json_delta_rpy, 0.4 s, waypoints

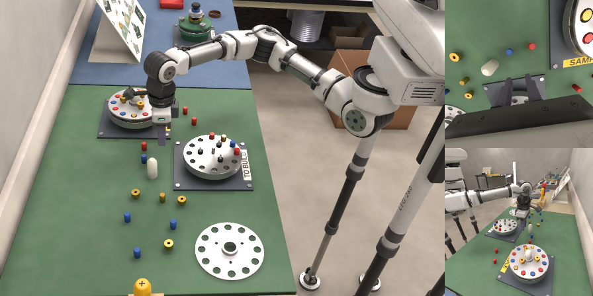R 778 -50 944, -1 0 -100, 4 -100 0, 27. Base. Camera 743 895 1729, -11 -75 -65, -99 7 8

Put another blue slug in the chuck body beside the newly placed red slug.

{"arm": {"position": {"x": 48.9, "y": 13.1, "z": -17.6}, "rotation": {"roll": -0.3, "pitch": -0.2, "yaw": -0.5}}, "base": {"forward": -0.5, "left": -0.3, "turn_left": 0.0}}
